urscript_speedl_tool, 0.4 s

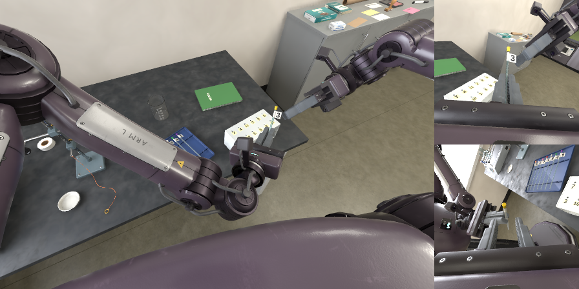R 185 342 325, -84 42 -34, 13 77 63, 30. L 132 370 284, 47 15 87, 88 -19 -44, 4. Camera 635, 0 83 56, 100 0 0

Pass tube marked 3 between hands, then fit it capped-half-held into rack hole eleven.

speedl(in_tool([0.015, -0.002, 0.038, 0.00, 0.00, 0.00]), a=5) # right
rq_move(185) # right
speedl(in_tool([0.000, 0.001, 0.000, 0.00, 0.00, 0.00]), a=5) # left
rq_move(255) # left
